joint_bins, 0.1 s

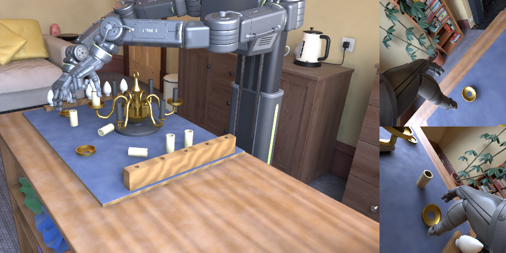R joints 72 60 -100 74 101 -26 -19, 580 -378 59, 0 0 -100, 92 40 0, 73, tips 12 -3 105, 20 82 106, 5 82 105, -8 34 56, -18 32 50. L joints 82 3 -86 56 57 -60 42, 667 -55 199, -1 1 -100, -96 29 1, 73, tips 12 3 104, 20 -82 105, 5 -82 105, -8 -34 56, -18 -33 49. Torso joints 754. Base. Camera 1094 820 521, -64 -65 -40, -73 69 4

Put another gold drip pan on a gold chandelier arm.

128 128 128 128 128 128 128 231 128 128 128 128 128 128 128 128 128 128 128 128 128 128 128 128 128 128 128 128 128 128 230 128 128 128 128 128 128 128 128 128 128 128 128 128 128 128 128 128 128 128
